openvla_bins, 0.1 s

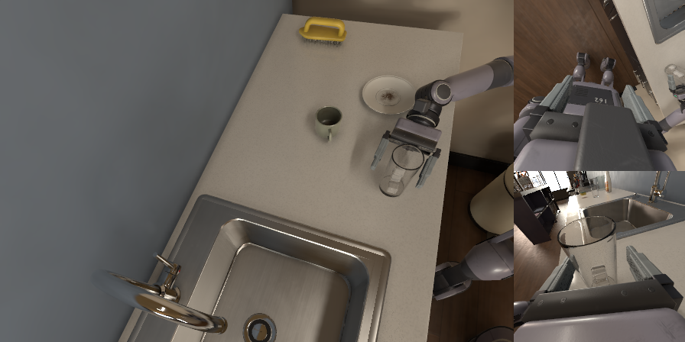R 323 5 700, -46 88 -10, -85 -40 35, 94. L 443 201 274, 14 47 87, -41 -77 49, 94. Camera 1651, -14 -47 -87

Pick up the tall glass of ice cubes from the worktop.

128 128 128 128 128 128 255 128 128 128 128 128 128 255
